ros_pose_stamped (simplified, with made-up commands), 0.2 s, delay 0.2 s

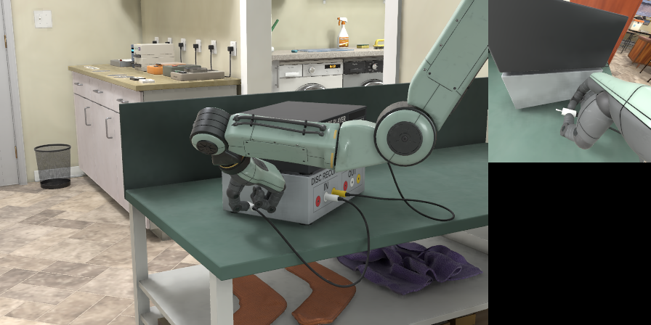R 588 140 39, 39 -15 -91, -36 -93 0, 2, tips 23 40 128, 25 67 131, 8 54 76, -13 51 68. Base. Camera -369 1043 440, 72 -66 -22, -68 -73 -2
pose: {position: {x: 0.5884, y: 0.1405, z: 0.0395}, orientation: {x: 0.960, y: -0.179, z: 0.213, w: 0.041}}
gripper: {position: 0.0016}
thumb: {thumb_x: 0.0226, thumb_y: 0.0398, thumb_z: 0.1285}
index: {index_x: 0.0248, index_y: 0.0673, index_z: 0.1305}
middle: {middle_x: 0.0083, middle_y: 0.0537, middle_z: 0.0759}
ring: {ring_x: -0.0133, ring_y: 0.0507, ring_z: 0.0678}
base: {forward: 0.0000, left: 0.0000, turn_left: 0.000}

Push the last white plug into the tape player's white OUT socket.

pose: {position: {x: 0.5884, y: 0.1405, z: 0.0548}, orientation: {x: 0.960, y: -0.178, z: 0.213, w: 0.042}}
gripper: {position: 0.0000}
thumb: {thumb_x: 0.0225, thumb_y: 0.0441, thumb_z: 0.1263}
index: {index_x: 0.0256, index_y: 0.0622, index_z: 0.1280}
middle: {middle_x: 0.0083, middle_y: 0.0534, middle_z: 0.0763}
ring: {ring_x: -0.0143, ring_y: 0.0523, ring_z: 0.0674}
